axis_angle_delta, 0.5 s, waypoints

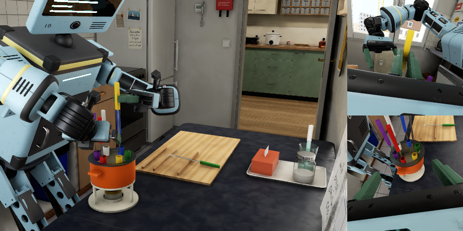R 425 -287 1031, -26 82 -52, 95 30 0, 110. L 421 -148 1118, -33 -93 16, -94 34 -1, 11. Base. Camera 963 -1102 1369, -34 90 -27, 93 36 2

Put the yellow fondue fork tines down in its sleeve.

right position: 0.0 0.0 0.0
left position: 0.0 -0.1 -4.3; rotation: 0.83 0.56 -0.02 0.8; gripper: 0.6
base: 0.0 0.0 0.0
